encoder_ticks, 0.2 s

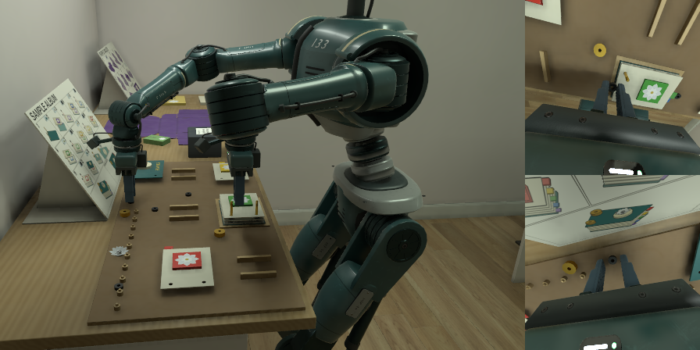R joints 82 18 -103 68 -91 72 -128, 545 -97 31, 1 1 -100, -2 -100 -1, 28. L joints 87 29 -106 129 77 -78 101, 288 70 85, 0 0 -100, -2 -100 0, 15. Torso joints 403. Base. Camera 414 1057 527, -17 -92 -36, -99 17 3
2979,2253,871,2817,1009,2864,592,28,3042,2374,839,3515,2925,1163,3197,15,403,0,0,2048

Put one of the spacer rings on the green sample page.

2980,2254,871,2818,1009,2865,593,28,3050,2336,857,3446,2957,1165,3161,11,402,0,0,2048
